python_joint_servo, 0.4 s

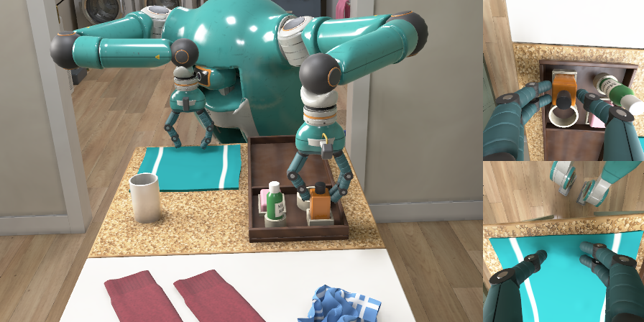R joints 115 34 -76 127 90 -89 -3, 304 18 829, 0 -1 -100, -50 87 -1, 50, tips 0 -34 146, 12 33 147, -12 33 147. L joints 99 98 -72 91 -79 87 -42, 502 474 881, 0 2 -100, 51 -86 -2, 37, tips 0 28 145, 12 -26 146, -12 -26 146. Torso joints 369. Base. Camera 1402 868 1398, -77 -49 -42, -52 85 -4
right.servo_j([2.001, 0.598, -1.321, 2.211, 1.564, -1.554, -0.047])
right.gripper.move(0.050)
right.move_thumb(0.000, -0.034, 0.146)
right.move_index(0.012, 0.033, 0.147)
right.move_middle(-0.012, 0.033, 0.147)
left.servo_j([1.730, 1.713, -1.254, 1.590, -1.383, 1.510, -0.732])
left.gripper.move(0.037)
left.move_thumb(0.000, 0.028, 0.145)
left.move_index(0.012, -0.026, 0.146)
left.move_middle(-0.012, -0.026, 0.146)
torso.move(0.369)
base.move(0.000, 0.000, 0.000)

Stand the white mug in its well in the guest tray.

right.servo_j([2.003, 0.599, -1.319, 2.211, 1.567, -1.556, -0.048])
left.servo_j([1.885, 1.660, -1.257, 1.580, -1.370, 1.645, -0.663])
left.gripper.move(0.078)
left.move_thumb(0.000, 0.048, 0.145)
left.move_index(0.012, -0.047, 0.147)
left.move_middle(-0.012, -0.047, 0.146)
torso.move(0.368)
